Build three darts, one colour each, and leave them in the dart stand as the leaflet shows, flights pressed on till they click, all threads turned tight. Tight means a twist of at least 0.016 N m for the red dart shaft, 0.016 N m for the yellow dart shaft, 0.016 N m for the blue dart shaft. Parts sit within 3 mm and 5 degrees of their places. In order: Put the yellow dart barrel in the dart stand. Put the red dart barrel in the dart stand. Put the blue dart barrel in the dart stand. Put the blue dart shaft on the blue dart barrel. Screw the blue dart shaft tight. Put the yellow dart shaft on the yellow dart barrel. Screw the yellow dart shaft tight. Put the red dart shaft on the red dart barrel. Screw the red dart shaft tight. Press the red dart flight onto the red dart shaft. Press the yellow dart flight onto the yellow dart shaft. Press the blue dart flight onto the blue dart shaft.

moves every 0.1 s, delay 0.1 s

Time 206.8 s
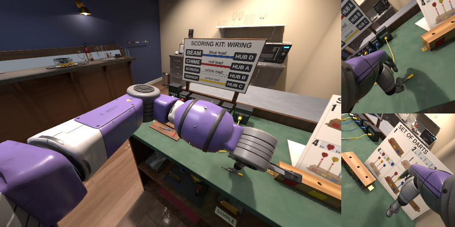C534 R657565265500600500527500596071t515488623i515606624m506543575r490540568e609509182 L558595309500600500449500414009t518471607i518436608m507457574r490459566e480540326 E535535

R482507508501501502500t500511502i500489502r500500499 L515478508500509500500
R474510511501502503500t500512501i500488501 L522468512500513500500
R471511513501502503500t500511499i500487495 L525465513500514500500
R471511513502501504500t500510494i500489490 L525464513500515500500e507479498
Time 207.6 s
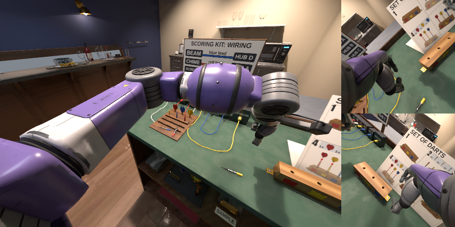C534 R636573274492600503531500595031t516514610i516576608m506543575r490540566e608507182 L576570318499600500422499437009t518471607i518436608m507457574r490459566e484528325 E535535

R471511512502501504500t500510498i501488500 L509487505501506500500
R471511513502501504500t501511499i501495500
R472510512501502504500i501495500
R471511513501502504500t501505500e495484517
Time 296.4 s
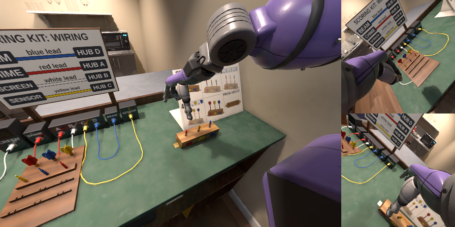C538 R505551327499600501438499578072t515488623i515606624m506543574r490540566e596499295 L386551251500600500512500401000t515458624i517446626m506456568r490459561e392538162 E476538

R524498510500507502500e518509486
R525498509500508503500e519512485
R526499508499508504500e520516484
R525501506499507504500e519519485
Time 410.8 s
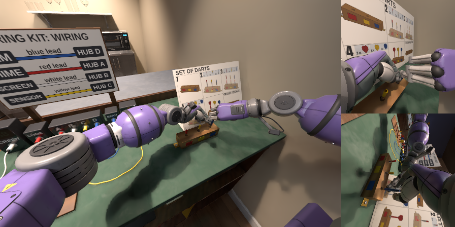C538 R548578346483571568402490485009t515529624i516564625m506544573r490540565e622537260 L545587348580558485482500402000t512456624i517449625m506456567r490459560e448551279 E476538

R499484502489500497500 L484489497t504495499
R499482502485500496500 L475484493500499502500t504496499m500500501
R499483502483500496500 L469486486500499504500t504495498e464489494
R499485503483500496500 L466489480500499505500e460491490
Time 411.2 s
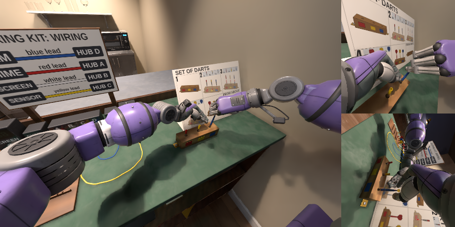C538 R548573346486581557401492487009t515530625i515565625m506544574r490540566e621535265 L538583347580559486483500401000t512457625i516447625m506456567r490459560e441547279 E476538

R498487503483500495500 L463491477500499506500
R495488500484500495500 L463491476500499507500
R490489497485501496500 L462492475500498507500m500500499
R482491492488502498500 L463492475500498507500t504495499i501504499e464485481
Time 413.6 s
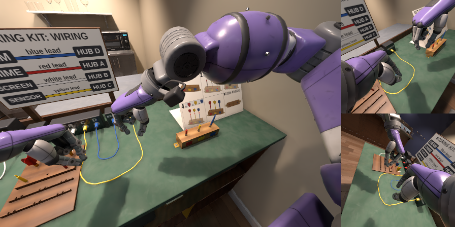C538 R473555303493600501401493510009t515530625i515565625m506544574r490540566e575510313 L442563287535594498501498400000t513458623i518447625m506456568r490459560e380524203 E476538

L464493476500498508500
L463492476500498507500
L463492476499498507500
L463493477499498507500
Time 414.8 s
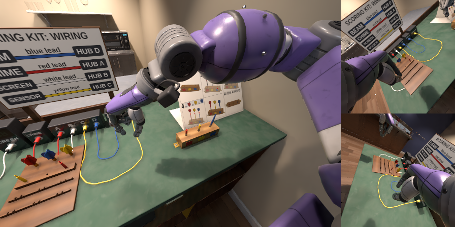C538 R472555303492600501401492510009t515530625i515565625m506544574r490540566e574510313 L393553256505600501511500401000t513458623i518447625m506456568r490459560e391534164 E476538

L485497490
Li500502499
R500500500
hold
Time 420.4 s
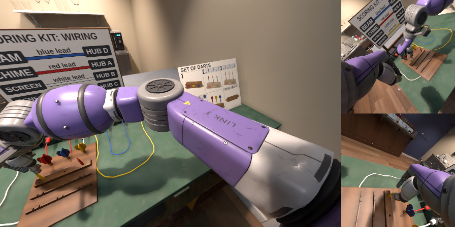C538 R393584292492600500400492504009t515530625i515565625m506544574r490540566e495533303 L385552251500600501511501401000t513458623i518447625m506456568r490459560e393537161 E476538

hold
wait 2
R500510499e500511499
R500520499e500521498
R500523499
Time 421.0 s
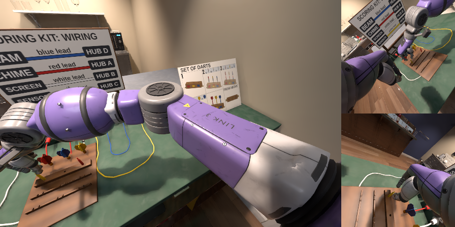C538 R393587292492600500400492504009t515530625i515565625m506544574r490540566e495535303 L385552251500600501511501401000t513458623i518447625m506456568r490459560e393537161 E476538

R500518500 Li500501500
R500510500
hold
hold
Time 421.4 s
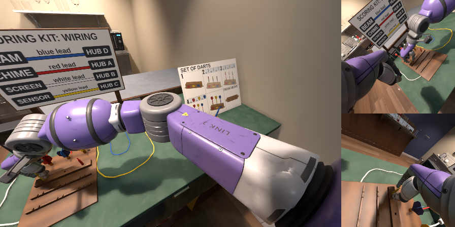C538 R393594292492600500400492504009t515530625i515565625m506544574r490540566e495541302 L385552251500600501511501401000t513458623i518447625m506456568r490459560e393537161 E476538

hold
Rt500506500i500496501 Li500502499
R501500500
Rt500506500i500495500
Rt500506500i501493500
Rt500506500i501493500
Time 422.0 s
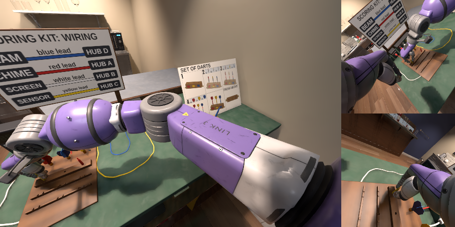C538 R394594292492600500400492504002t515535625i515561626m506544574r490540566e495541303 L385552251500600501511501401000t513458623i518447625m506456568r490459560e393537161 E476538

Rt500506500i501493500
Rt501504499i501496499
Rt501508497i501492497m500500499r500500499
Rt501511496i501490496m500500497r500500497
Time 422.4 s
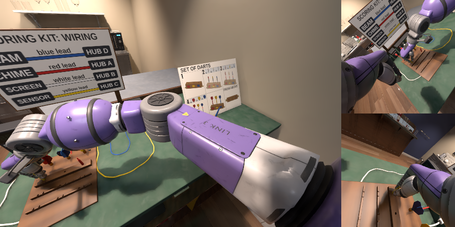C538 R394593292492600500400492504000t515539626i516556627m506544574r490540566e495541303 L385552251500600501511501401000t513458623i518447625m506456568r490459560e393537161 E476538

Rt501513496i501493497
Rt501512496i501495497m500500497r500500497
Rt502512496m500500497r500500497
Rt502512496i501493497m500500497
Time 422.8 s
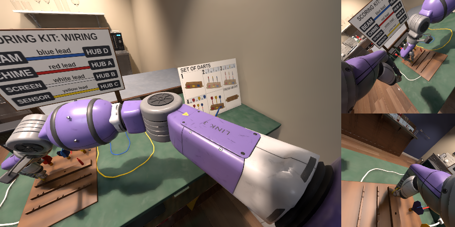C538 R394594292492600500400492504000t514538625i516554626m506544571r490540563e495541303 L385552251500600501511501401000t513458623i518447625m506456568r490459560e393537161 E476538

R500500499m500500497r500500497
hold
Rt501506498i501492497m500500497r500501497
Rt501505499i501494498r500501499
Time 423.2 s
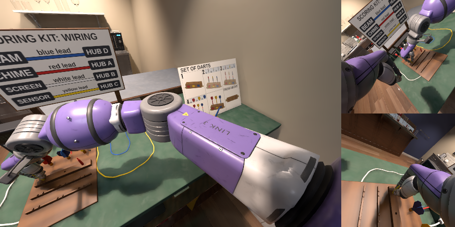C538 R394594292492600500400492504000t515540624i516556626m506544567r490541559e495541303 L385552251500600501511501401000t513458623i518447625m506456568r490459560e393537161 E476538

Rm500500499
Rt501506498m500500501r500500501
Rt501506498i501495498r500500501
hold
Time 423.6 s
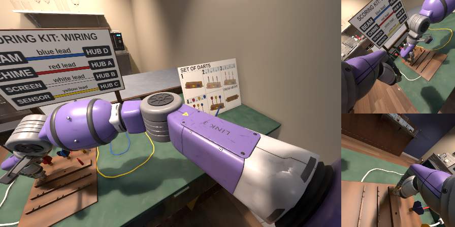C538 R394594292492600500400492504000t515539625i516556626m506544566r490541558e495541303 L385552251500600501511501401000t513458623i518447625m506456568r490459560e393537161 E476538

hold
hold
Rt500503499i500497499
Rt500499500i500499500
Ri500501500
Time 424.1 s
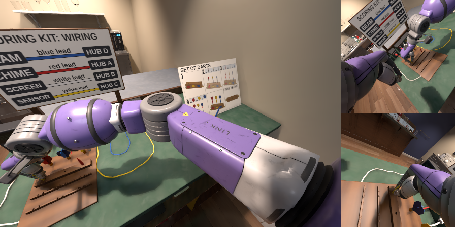C538 R394594292492600500400492504000t515540625i516556626m506544567r490541559e495541303 L385552251500600501511501401000t513458623i518447625m506456568r490459560e393537161 E476538

Rt500499500i500502500
Rt500498500i500503500
Rt500497500
Rt500494500i499504500m500500502r500499503
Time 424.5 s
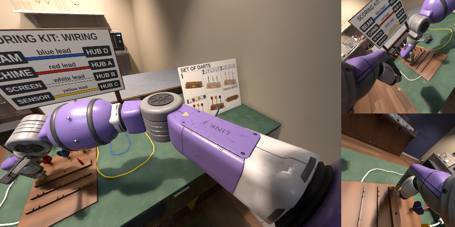C538 R394594292492600500400492504000t515538625i516558626m506544567r490541559e495541303 L385552251500600501511501401000t513458623i518447625m506456568r490459560e393537161 E476538

Ri499503500r500499505
Rt500497500m500500502r500499505
Rm500500502r500500504
Rm500500502
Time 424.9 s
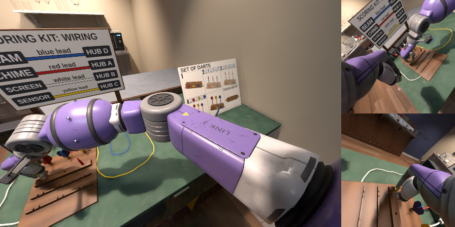C538 R394594292492600500400492504005t515532625i515561626m506544569r490540564e495541303 L385552251500600501511501401000t513458623i518447625m506456568r490459560e393537161 E476538

R500501500m500500502 Lt502498499
Rm500500502 Li500501500
R500500499m500500502
Rm500500502
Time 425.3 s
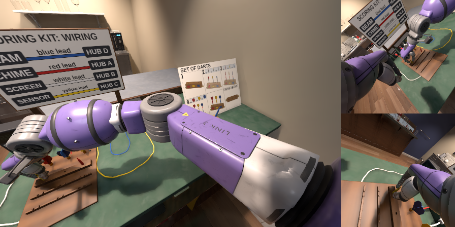C538 R394594292492600500400492504006t515532625i515562626m506544572r490540566e495541303 L385552251500600501511501401000t513458623i518447625m506456568r490459560e393537161 E476538

Rm500500502
Lt502497499i500502499
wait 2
R499500500t500506500i501493500
hold
Rt500506500i501492500
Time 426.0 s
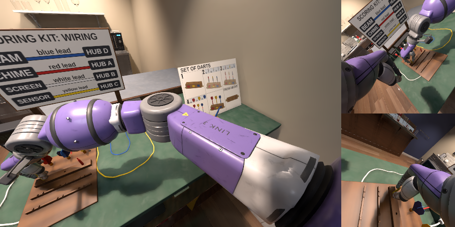C538 R394594292492600500400492504004t515533625i515561626m506544574r490540566e495541302 L385552251500600501511501401000t513458623i517447625m506456568r490459560e393537161 E476538

Rt500506499i501493499
Rt501504498i501495498
Rt501508497i501492497m500500498r500500498
Rt501510496i501491496m500500497r500500497
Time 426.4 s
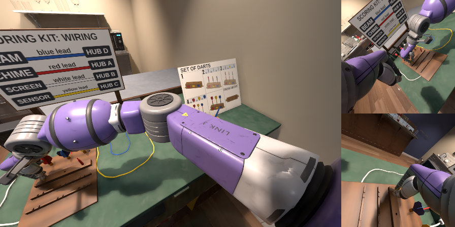C538 R393594292492600500400492504000t515537625i516555626m506544574r490540566e495541302 L385552251500600501511501401000t513458623i517447625m506456568r490459560e393537161 E476538

Rt501510497m500500497
Rm500500497r500500497
R500497500m500500497r500500497
R500492500
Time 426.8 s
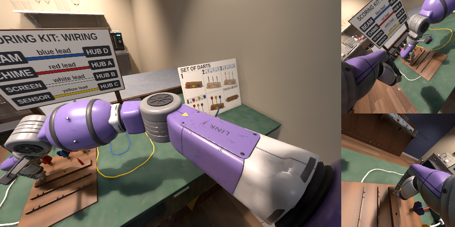C538 R393594292492600500400492504000t515538624i516554626m506544570r490541562e495541302 L385552251500600501511501401000t513458623i517447625m506456568r490459560e393537161 E476538

R501484500m500500497r500500497
R502477500
R510472504500499500500m500500497r500501497 L508501506500500498500
R524471510500498500500 L522504517500501496500
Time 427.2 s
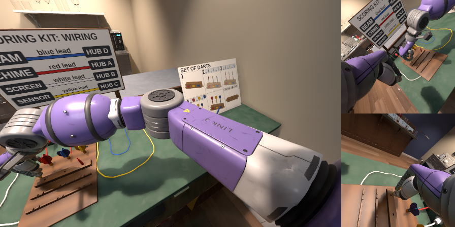C538 R394588292492600500400492504000t515538624i516555626m506544567r490541559e496538303 L385552251500600501511501401000t513458623i517447625m506456568r490459560e393537161 E476538

R536475516500498501500m500500497e536486526 L533506525500502494500
R541483518500498501500r500501499e540489525 L535506527500502493500
R542489518500498501500e541494522 L535506527500502493500
R541494517499498500500e543498519 L535506527500501493500t502505501i500497501m500501506r500501506
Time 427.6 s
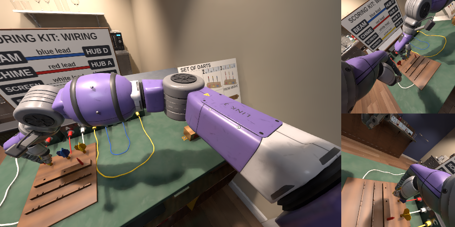C538 R407577297490600501400490501000t515538624i516555626m507544564r490542557e509532312 L397554260508600500509499400000t513458623i517447625m506456568r490459560e389533167 E476538

R541498517499498500500 L534506527500501492500t501502501i500500501
R542498517500498500500 L535506527501502492500t501502501m500500505
R542498517500498500500 L535506527501502493500
R541499517 L535506526500501493500t501498500i500502499
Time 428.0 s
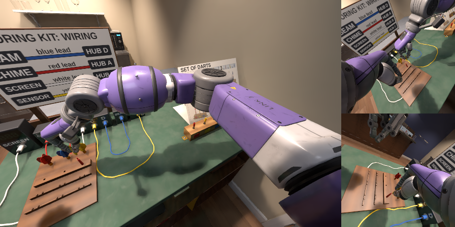C538 R425575304489599501401489498000t515538624i516555626m507544563r490542556e527532319 L413556272519598500507498400000t514460624i517446626m506457574r490460566e384529178 E476538

R541499517499498500500e544500505 L535506527500501493500t501499499i500504499
R541498517499498501500e544499502 L535507527501502493500t501497498i500505498m500500497r500500497e494489535
R541498517500498501500 L535506527501502493500
R542498518 L536506527501502492500t501498500m500500497r500500497
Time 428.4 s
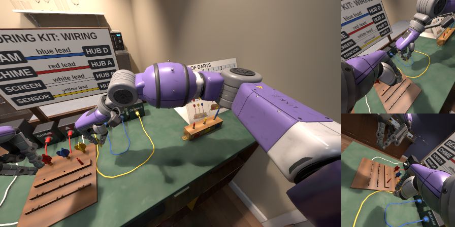C538 R442574312488599500401488496000t515538624i516555626m507544563r490542556e546533322 L428559283528596499505498400000t514460623i517448626m506456574r490460565e381525193 E476538

R541499517500498500500 L534507526500501492500m500500497r500499498
R541498517 L534506527500501493500m500500497r500499498
R542498517499498500500 L535506527500501493500t501497499e503497541
R541498517 L535506527501501493500e506497539
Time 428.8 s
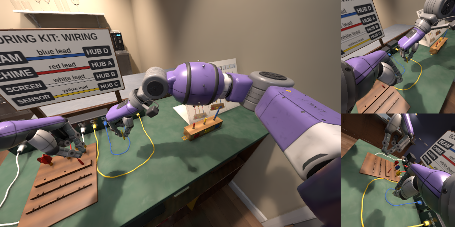C538 R460573319487599501401487494000t515538624i516555626m507544563r490542556e564535319 L444562295539592498502497400000t515461624i517449625m506456569r490459562e380523210 E476538

R541497518500498501500 L535507527501502493500e507499538
R541497517e535499485 L535507527501502493500e509502540
R542498517500499500500e533498484 L535507527500501492500e512504539
R541498517500498500500e529499484 L535506527500501492500e513505537
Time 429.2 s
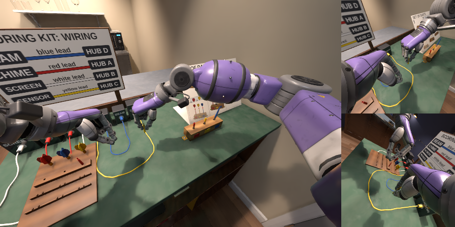C538 R478572326485599500401485491000t515538624i516555626m507544563r490542556e580535314 L459564306548588497499497400000t515460624i517449625m506456568r490459561e384522228 E476538

R540499517500498501500e527501484 L534507526501501493500i501503499e516507535
R541498518e524500484 L535507527501501493500
R542498518500499500500e522500484 L536507528501501493500t500498499
R541498517499498500500e519500485 L535506527500501493500
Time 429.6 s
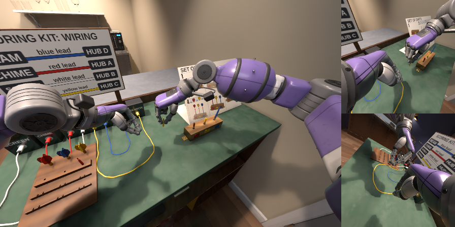C538 R495571334484599500402484489000t515538624i516555626m507544563r490542556e592535307 L475567317557582496497497400000t515460624i518449625m506456568r490459561e390525244 E476538

R542497517500498501500e518498485 L535506527500501492500
R541498517500498501500e516498486 L534507527501501492500
R541498518e513497488 L535507527501501493500
R541498517500499500500 L535506528501501493500
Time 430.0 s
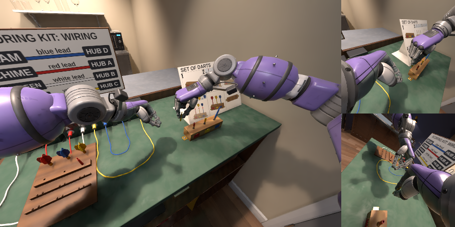C538 R513570341482598500402483486000t515538624i516554626m507544563r490542556e600534300 L490569329566575494494497400000t514461623i518449625m506456568r490459561e400529257 E476538

R542498517500498500500 L535506528501502493500
R541498517500498501500 L535507527500501493500
R540499517 L535507528500501493500i500503499e534515522
R538500516500499500500 L535507528501501492500e536516520
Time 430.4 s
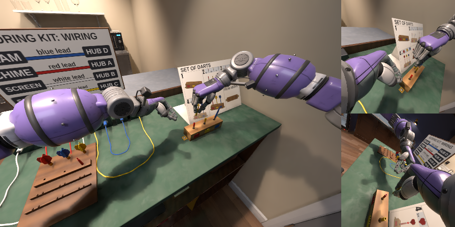C538 R530569348481598500403481484000t515538624i516554626m507544563r490542556e604534296 L505572340573568492491498400000t514461623i518449625m506456568r490459561e413536268 E476538

R529505512 L535507528501501492500
R515513506500499500500 L534508527500501493500
R505514502 L526506521500500495500
R501508501 L513503511501500497500
